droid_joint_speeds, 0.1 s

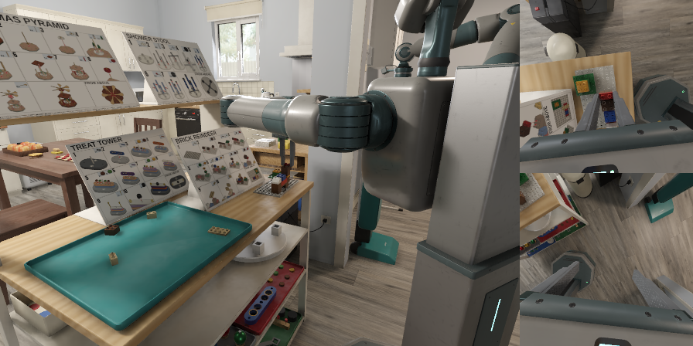R joints -15 130 21 118 126 -74 36, 460 -390 305, 0 0 -100, 0 -100 0, 128. L joints 90 16 -90 82 89 -87 13, 669 23 108, 3 -3 -100, -80 -60 0, 31. Torso joints 674. Base. Camera -431 671 458, 87 -40 -30, -42 -91 -1

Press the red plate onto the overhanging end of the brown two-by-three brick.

[0.01, -0.01, 0.00, 0.01, 0.00, 0.00, 0.01, 0.00, 0.01, 0.00, 0.01, 0.02, 0.01, -0.01, 0.01, 0.83, 0.001, 0.000, 0.000, 0.00]
